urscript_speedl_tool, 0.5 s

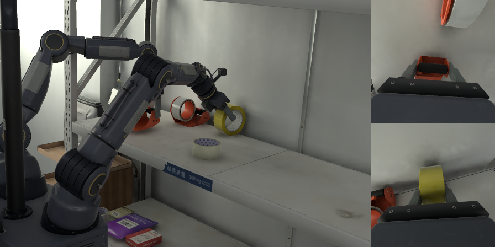R 173 473 1816, 59 71 38, 55 0 -84, 48. L -107 483 1852, 7 99 7, 71 0 -71, 73. Camera 543, 1 27 96, 100 -5 0

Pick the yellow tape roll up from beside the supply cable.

speedl(in_tool([-0.002, 0.004, -0.022, 0.01, 0.00, 0.01]), a=5) # right
rq_move(167) # right
speedl(in_tool([0.000, 0.000, 0.000, 0.00, 0.00, 0.00]), a=5) # left
rq_move(108) # left
